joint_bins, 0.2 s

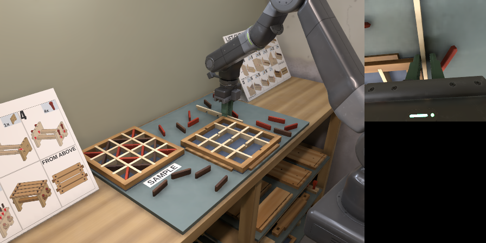R joints 4 51 73 0 56 -9, 629 -99 28, 0 0 -100, 10 -100 0, 18. Torso joints 487. Base. Camera -85 767 575, 66 -59 -46, -67 -74 -1

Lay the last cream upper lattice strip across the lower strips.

128 128 128 128 128 128 0 128 128 128 128
